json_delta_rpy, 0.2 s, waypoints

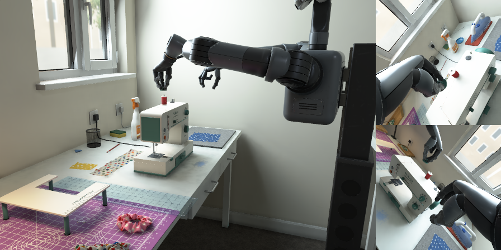R 591 -246 379, 16 8 -98, 86 48 18, 39, tips 17 19 124, 26 74 125, 6 75 125, -13 40 67. L 720 -13 388, -1 3 -100, -96 28 2, 5, tips 17 -36 123, 25 -58 125, 6 -56 125, -14 -42 56. Base. Camera -90 1225 549, 47 -85 -23, -88 -48 1

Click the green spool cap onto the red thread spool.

{"right": {"position": {"x": -3.3, "y": -3.8, "z": -0.4}, "rotation": {"roll": 0.0, "pitch": -0.2, "yaw": 0.0}, "thumb": {"thumb_x": -0.1, "thumb_y": 0.1, "thumb_z": 0.0}, "index": {"index_x": 0.2, "index_y": 0.0, "index_z": 0.0}, "middle": {"middle_x": 0.0, "middle_y": -0.2, "middle_z": 0.0}, "ring": {"ring_x": 0.0, "ring_y": 0.0, "ring_z": 0.1}}, "left": {"position": {"x": 21.9, "y": -32.5, "z": -2.9}, "rotation": {"roll": -0.2, "pitch": -0.8, "yaw": 0.0}, "grip": 0.00, "thumb": {"thumb_x": 1.7, "thumb_y": -18.3, "thumb_z": -6.7}, "index": {"index_x": -1.0, "index_y": 9.0, "index_z": -3.0}, "middle": {"middle_x": 0.0, "middle_y": 8.6, "middle_z": -3.8}, "ring": {"ring_x": 0.2, "ring_y": 0.4, "ring_z": 0.7}}}
